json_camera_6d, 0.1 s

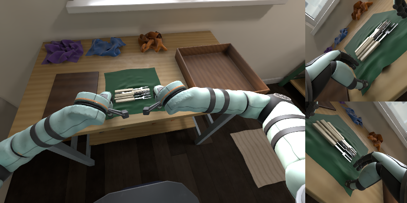R 20 2 554, -5 52 85, -18 -85 50, 39, tips 13 15 104, 18 67 105, 3 66 105. L -162 26 527, -5 52 86, 18 85 -50, 44, tips 13 -10 105, 17 -67 105, 3 -66 105. Base. Camera 488, 5 -54 -84
{"right": {"position": [0.020, 0.002, 0.554], "rotation": [-0.982, 0.132, -0.138, -0.184, -0.846, 0.501], "gripper": 0.039, "thumb": [0.013, 0.015, 0.104], "index": [0.018, 0.067, 0.105], "middle": [0.003, 0.066, 0.105]}, "left": {"position": [-0.162, 0.026, 0.527], "rotation": [0.983, -0.127, 0.130, 0.175, 0.848, -0.501], "gripper": 0.044, "thumb": [0.013, -0.010, 0.105], "index": [0.017, -0.067, 0.105], "middle": [0.003, -0.066, 0.105]}, "base": [0.000, 0.000, 0.000]}

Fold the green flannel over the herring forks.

{"right": {"position": [0.020, 0.000, 0.550], "rotation": [-0.971, 0.176, -0.164, -0.235, -0.842, 0.486], "gripper": 0.041, "thumb": [0.013, 0.013, 0.104], "index": [0.018, 0.066, 0.105], "middle": [0.003, 0.067, 0.105]}, "left": {"position": [-0.162, 0.025, 0.524], "rotation": [0.991, -0.083, 0.102, 0.124, 0.852, -0.508], "gripper": 0.040, "thumb": [0.013, -0.014, 0.104], "index": [0.017, -0.063, 0.105], "middle": [0.003, -0.064, 0.104]}, "base": [0.000, 0.000, 0.000]}
